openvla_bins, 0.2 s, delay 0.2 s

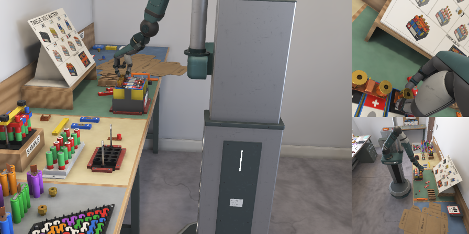R -224 -180 1705, -4 93 38, -92 -18 35, 10, tips 16 31 124, 15 66 125, 6 45 70. Base. Camera 1431, 4 -93 -37

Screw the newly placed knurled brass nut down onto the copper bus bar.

128 128 128 128 128 128 14 120 133 128 135 123 128 128 128 128 128 128 128
